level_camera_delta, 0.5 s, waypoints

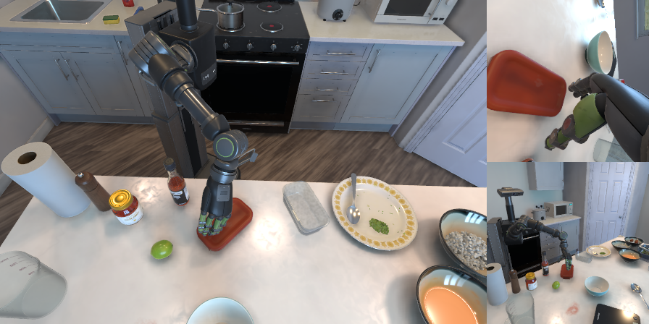R -73 600 304, -48 87 13, 19 24 -95, 83, tips 16 -2 113, 25 100 110, 7 102 114, -11 102 110, -29 98 91. Camera 688, 2 78 63, 100 -2 0

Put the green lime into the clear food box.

R411498442495495517500
